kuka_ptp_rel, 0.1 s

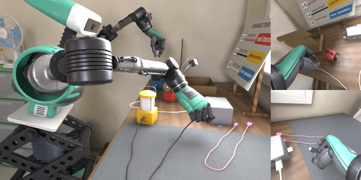R joints 134 52 -117 109 -119 82 -46, 631 -250 59, 35 18 -92, 40 -91 -3, 4, tips 18 33 106, 18 60 108, 6 44 64, -10 43 57, -22 42 52. L joints 150 50 -98 109 91 -90 76, 537 156 247, -2 -11 -99, -96 -28 6, 0, tips 15 -37 124, 16 -57 126, 6 -43 74, -10 -40 66, -22 -39 60. Torso joints 105. Base. Camera 363 -823 351, 5 95 -29, 100 -6 -1

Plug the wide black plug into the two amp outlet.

R: PTP_REL {A1 -0.57, A2 -4.79, A3 1.70, A4 -1.68, A5 2.93, A6 4.50, A7 5.00}
R: GRIP(0.0)
R: SET_thumb({thumb_x 0.5, thumb_y 2.0, thumb_z -2.0})
R: SET_index({index_x 0.5, index_y -2.0, index_z -1.5})
R: SET_little({little_x 0.1, little_y -0.2, little_z -1.0})
